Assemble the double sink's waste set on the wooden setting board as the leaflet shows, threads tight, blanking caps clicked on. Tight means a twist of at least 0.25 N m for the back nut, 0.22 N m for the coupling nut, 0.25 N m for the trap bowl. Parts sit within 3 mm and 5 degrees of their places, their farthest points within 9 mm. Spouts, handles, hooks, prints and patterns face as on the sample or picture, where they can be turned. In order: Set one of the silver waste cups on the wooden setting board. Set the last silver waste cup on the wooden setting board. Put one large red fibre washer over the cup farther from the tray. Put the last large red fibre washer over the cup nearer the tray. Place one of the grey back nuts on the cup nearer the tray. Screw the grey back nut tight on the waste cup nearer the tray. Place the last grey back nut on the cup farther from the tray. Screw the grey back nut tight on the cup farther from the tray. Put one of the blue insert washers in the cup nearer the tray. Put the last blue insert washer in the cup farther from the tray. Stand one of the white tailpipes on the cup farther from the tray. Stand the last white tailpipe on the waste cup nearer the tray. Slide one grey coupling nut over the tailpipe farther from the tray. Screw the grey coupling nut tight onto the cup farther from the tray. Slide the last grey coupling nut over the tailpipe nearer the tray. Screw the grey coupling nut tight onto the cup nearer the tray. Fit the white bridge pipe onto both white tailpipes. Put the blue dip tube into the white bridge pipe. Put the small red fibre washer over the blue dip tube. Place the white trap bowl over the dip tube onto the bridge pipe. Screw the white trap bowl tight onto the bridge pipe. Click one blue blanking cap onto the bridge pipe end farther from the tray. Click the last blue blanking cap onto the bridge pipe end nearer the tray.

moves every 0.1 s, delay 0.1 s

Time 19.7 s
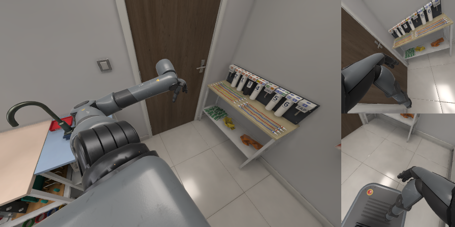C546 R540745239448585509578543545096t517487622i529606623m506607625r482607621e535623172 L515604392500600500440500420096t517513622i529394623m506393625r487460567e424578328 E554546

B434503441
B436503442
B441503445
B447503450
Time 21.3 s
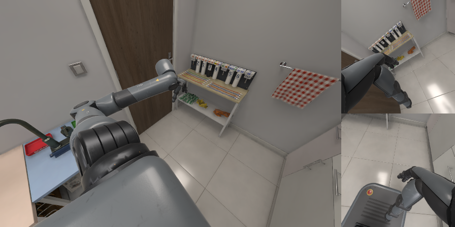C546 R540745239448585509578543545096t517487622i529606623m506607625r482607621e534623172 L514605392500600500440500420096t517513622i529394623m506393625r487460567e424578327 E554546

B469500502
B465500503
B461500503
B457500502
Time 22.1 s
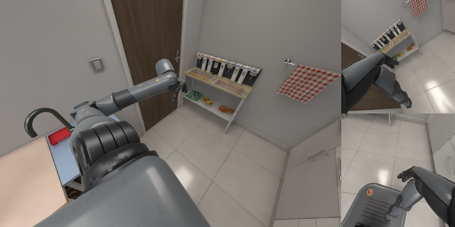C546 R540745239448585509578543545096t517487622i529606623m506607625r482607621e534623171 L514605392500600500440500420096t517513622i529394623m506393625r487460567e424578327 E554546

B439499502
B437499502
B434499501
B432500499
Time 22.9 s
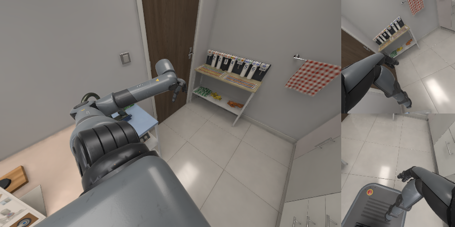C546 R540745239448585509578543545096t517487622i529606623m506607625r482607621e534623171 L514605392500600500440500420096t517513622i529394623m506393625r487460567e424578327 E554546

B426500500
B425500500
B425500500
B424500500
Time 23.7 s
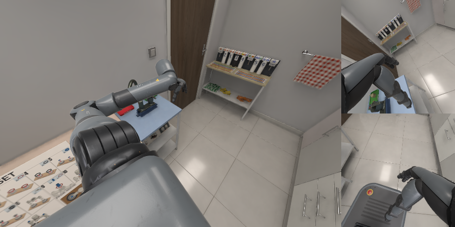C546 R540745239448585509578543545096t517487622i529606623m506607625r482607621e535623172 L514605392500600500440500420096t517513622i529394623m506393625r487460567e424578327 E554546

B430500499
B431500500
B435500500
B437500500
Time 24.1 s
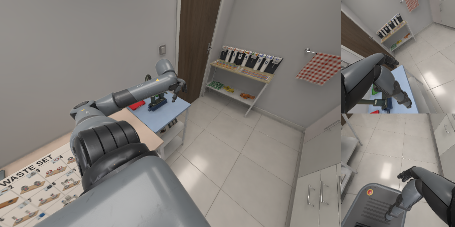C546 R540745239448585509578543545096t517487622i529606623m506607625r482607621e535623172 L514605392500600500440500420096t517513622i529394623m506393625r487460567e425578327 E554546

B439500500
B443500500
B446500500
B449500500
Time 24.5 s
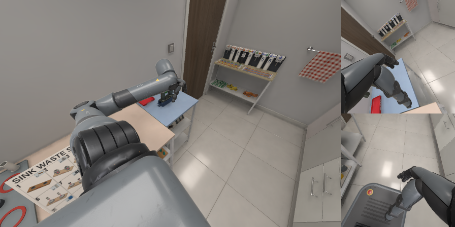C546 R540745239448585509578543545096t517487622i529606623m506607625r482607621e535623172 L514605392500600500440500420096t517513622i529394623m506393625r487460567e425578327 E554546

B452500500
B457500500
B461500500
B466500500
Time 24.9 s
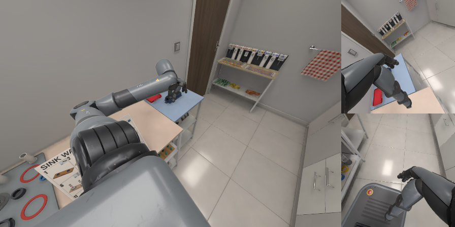C546 R540745239448585509578543545096t517487622i529606623m506607625r482607621e535623172 L514605392500600500440500420096t517513622i529394623m506393625r487460567e425578327 E554546

B469500500
B473500500
B478500500
B483500500
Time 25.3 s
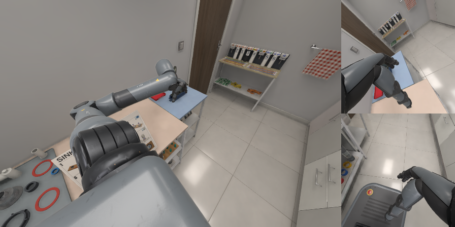C546 R540745239448585509578543545096t517487622i529606623m506607625r482607621e535623172 L514605392500600500440500420096t517513622i529394623m506393625r487460567e425578327 E554546

B488500500
B493500500
hold
B500500504
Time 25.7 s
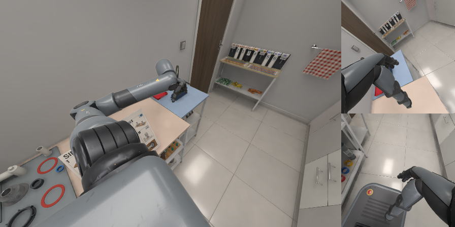C546 R540745239448585509578543545096t517487622i529606623m506607625r482607621e535623172 L514605392500600500440500420096t517513622i529394623m506393625r487460567e424578327 E554546

B500500511
B500500520
R499500500500499500500 B500500528
L498500500 B500500535
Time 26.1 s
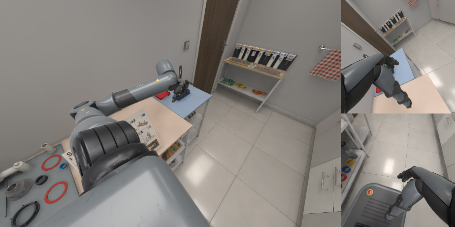C546 R540745239448585509578543546096t517487622i529606623m506607625r482607621e535623172 L514605392500600500440500420096t517513622i529394623m506393625r487460567e424578327 E554546

B500500542
L499500500 B500500548
B500500554
B500500559
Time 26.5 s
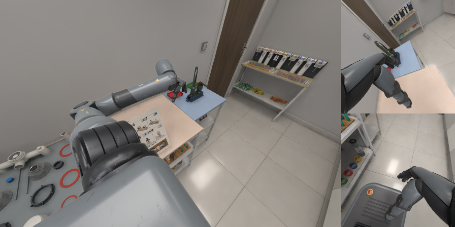C546 R540745239448585508578543546096t517487622i529606623m506607625r482607621e535623172 L514605392500600500440500420096t517513622i529394623m506393625r487460567e424578327 E554546

B500500564
L499500500 B500500570
R500500501 B500500575
B500500578
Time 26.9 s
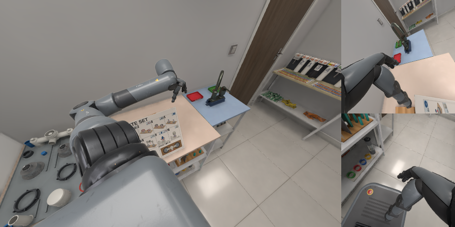C546 R540745239448585508578543546096t517487622i529606623m506607625r482607621e535623172 L514605392500600500440500420096t517513622i529394623m506393625r487460567e424578327 E554546

B500500580
B500500582
B500500584
B500500586
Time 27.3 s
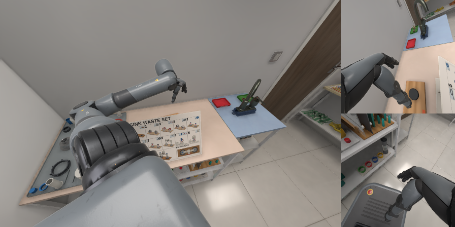C546 R540745239448585508578543546096t517487622i529606623m506607625r482607621e535623172 L514605392500600500440500420096t517513622i529394623m506393625r487460567e424578327 E554546

B500500585
B500500585
B500500583
B500500581
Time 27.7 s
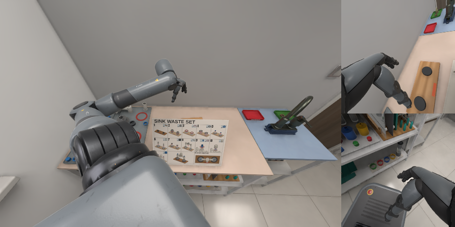C546 R540745239448585508578543546096t517487622i529606623m506607625r482607621e535623172 L514605392500600500440500420096t517513622i529394623m506393625r487460567e424578327 E554546

B500500578
B500500574
B500500571
B500500565
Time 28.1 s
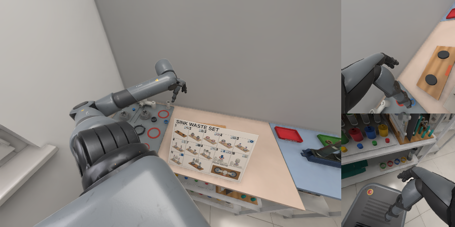C546 R540745239448585508578543546096t517487622i529606623m506607625r482607621e535623172 L514605392500600500440500420096t517513622i529394623m506393625r487460567e424578327 E554546

B500500560
B500500554
B500500548
B499500542
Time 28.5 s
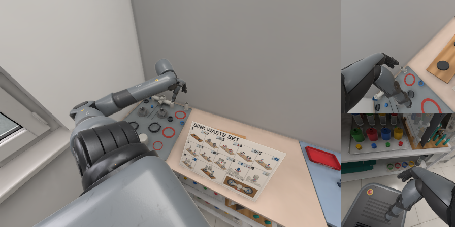C546 R540745239448585508578543546096t517487622i529606623m506607625r482607621e535623172 L514605392500600500440500420096t517513622i529394623m506393625r487460567e424578327 E554546

R500500499 L501500500 B499500535
B500500527
L501499499 B501500519
B500500512
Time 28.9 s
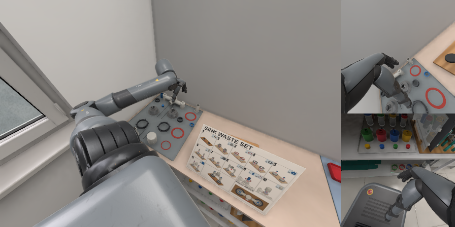C546 R540745239448585508578543546096t517487622i529606623m506607625r482607621e535623172 L514605392500600500440500420096t517513622i529394623m506393625r487460567e424578327 E554546

L503500500
hold
hold
hold
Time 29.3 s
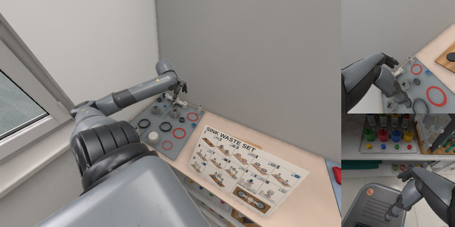C546 R540745239448585508578543546096t517487622i529606623m506607625r482607621e535623172 L514605392500600500440500420096t517513622i529394623m506393625r487460567e424578327 E554546

hold
L500511508t500495502i499505501m500506500
L499523516500501500500t500489502i499511501m500511500
L498533524t500489502i499511501m500512500
L497540529500502500500t500489500i499512500m500512500
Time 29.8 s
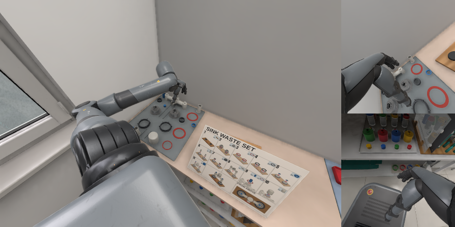C546 R540745239448585508578543546096t517487622i529606623m506607625r482607621e535623172 L514611397500600500440500420087t517506624i528403625m506401625r487460567e426580328 E554546

L497544531500502500500t500490500i499512500m500512500
L497544531t500490500i499510500m500511500
L497544532501502499500t500495500i500504500m500505500
L497544532t500496500i500503500m500504500
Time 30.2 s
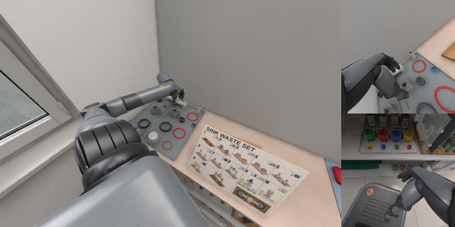C546 R540745239448585508578543546096t517487622i529606623m506607625r482607621e535623172 L512630410500600499438499422062t517493624i527416625m506415625r487460567e432584331 E554546

L497545532501502500500t500497500m500502500
L498545531t500501500i500501500m500501500
L498543530500501500500t500493500i500504500m500504500r500500499
L498540526500502500500t500499500i500500499m500501500r500501500
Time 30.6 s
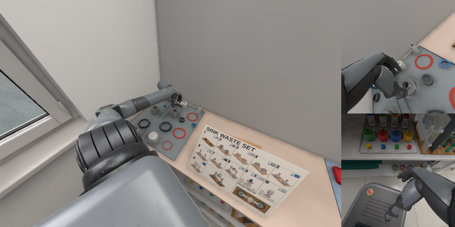C546 R540745239448585508578543546096t517487622i529606623m506607625r482607621e535623172 L511649423500600499436499423058t517491624i527417625m506417625r487460567e444590335 E554546

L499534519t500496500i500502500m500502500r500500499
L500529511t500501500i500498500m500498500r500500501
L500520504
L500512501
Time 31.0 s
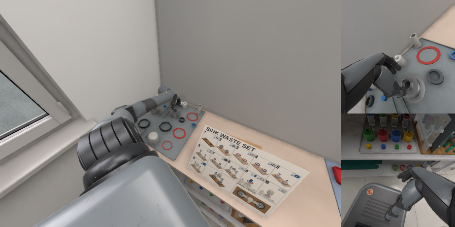C546 R540745239448585508578543546096t517487622i529606623m506607625r482607621e535623172 L510664430500600499434499425053t517488624i527418625m506418625r487460567e453593337 E554546

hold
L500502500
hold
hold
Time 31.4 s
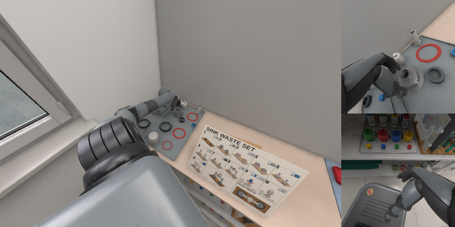C546 R540745239448585508578543546096t517487622i529606623m506607625r482607621e535623172 L510666430500600500434500424055t517489624i527418625m506417625r487460567e454594337 E554546

hold
L504494502
L510490504
L515493506
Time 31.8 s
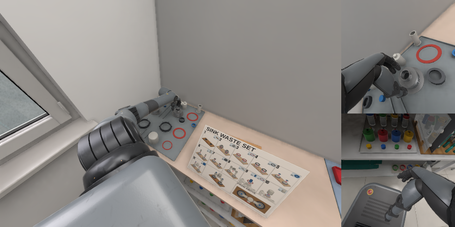C546 R540745239448585508578543546096t517487622i529606623m506607625r482607621e535623172 L513664431500600500434500425055t517489624i527418625m506417625r487460567e456593338 E554546

L517501507
L513506505
L505508502
L499505500
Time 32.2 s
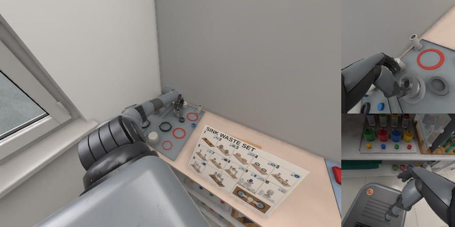C546 R540745239448585508578543546096t517487622i529606623m506607625r482607621e535623172 L517665433499600500434499425055t517489624i527418625m506417625r487460567e462593339 E554546

L498502500
hold
hold
hold
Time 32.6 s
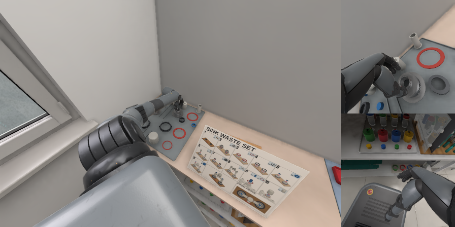C546 R540745239448585508578543546096t517487622i529606623m506607625r482607621e535623172 L517666434500600500434500424055t517489624i527418625m506417625r487460567e463593340 E554546

hold
L500508498
L500516497
L501517498
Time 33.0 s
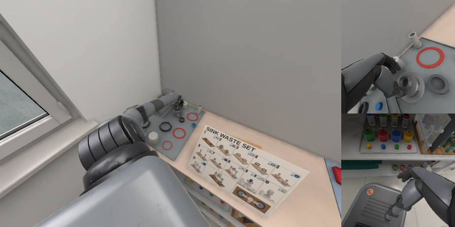C546 R540745239448585508578543546096t517487622i529606623m506607625r482607621e535623172 L517669433500600500434500425055t517489624i527418625m506417625r487460567e464594339 E554546

L501514500
L500509500
L501504500
L500502500
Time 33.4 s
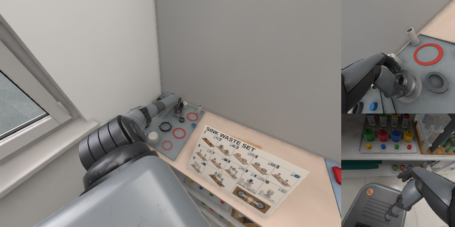C546 R540745239448585508578543546096t517487622i529606623m506607625r482607621e535623172 L517674433500600500434500424055t517489624i527418625m506417625r487460567e467595339 E554546

hold
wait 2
Lt500495500i499506500m500506500
Lt500489500i499511500m500511500
Lt500488500i499512500m500512500
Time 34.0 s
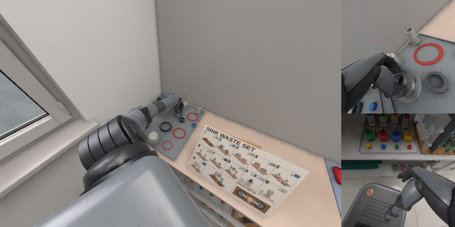C546 R540745239448585508578543546096t517487622i529606623m506607625r482607621e535623172 L517674433500600500434500424050t517487624i527420625m506420625r487460567e467595339 E554546

Lt500489500i499512500m500512500
L500500500t500500499i499506500m500506500
Lt501485496i500506498m500506497r500500498
Lt503466488i499513495m500513493r500500497
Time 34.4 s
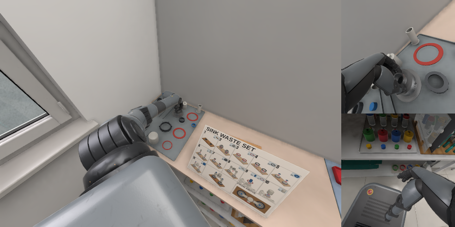C546 R540745239448585508578543546096t517487622i529606623m506607625r482607621e535623172 L517674433500600500434500425034t517482624i525431625m506430625r487460567e467595339 E554546

Lt505453480i499518493m500518491
L500492500t505457482i498520494r500500497
L500480499t506456481i498523493m500523491r500500497
L506472494500504500500r500500497
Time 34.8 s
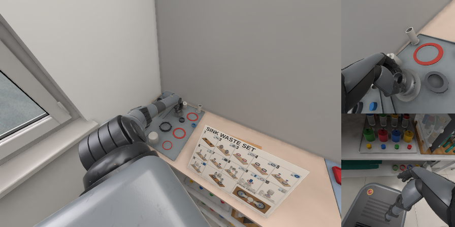C546 R540745239448585508578543546096t517487622i529606623m506607625r482607621e535623172 L517672433499600500434499424031t516477623i526430624m506429624r487460563e464595339 E554546

L518472484500510500500i498523492r500500497
L528478476500515500500
L534487472500518499500r500500497
L536493471500518500500
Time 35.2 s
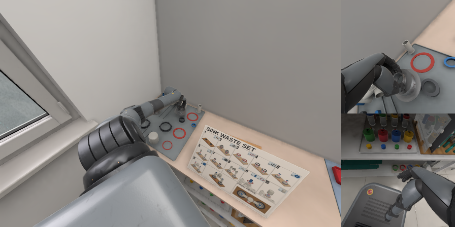C546 R540745239448585508578543546096t517487622i529606623m506607625r482607621e535623172 L526662425500600500423500436031t516477623i526431624m506430624r487460560e460594339 E554546

L537495470500518500500
L536495470500518500500t507456480r500499498
L535495469500518500500
L535494470500518500500
